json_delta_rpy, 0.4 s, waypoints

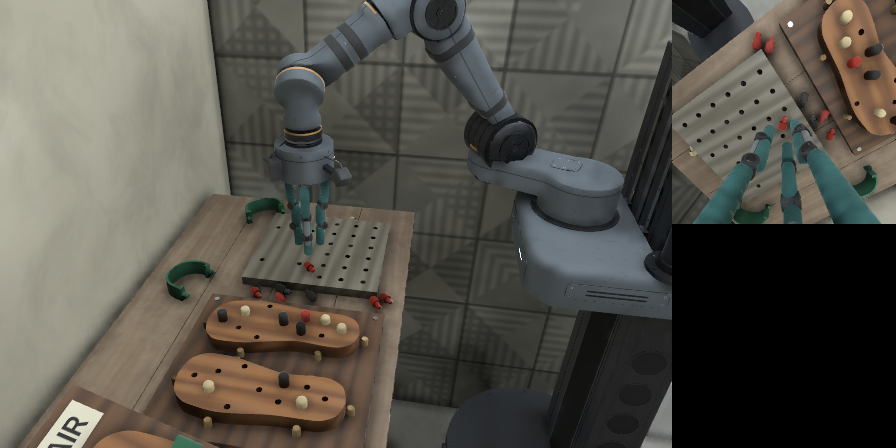R 537 104 75, -2 3 -100, -15 99 3, 30. Camera 340 926 648, 15 -83 -54, -98 -17 0

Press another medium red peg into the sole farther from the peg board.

{"arm": {"position": {"x": 10.5, "y": -10.1, "z": -13.5}, "rotation": {"roll": -1.8, "pitch": -1.6, "yaw": -23.5}}}
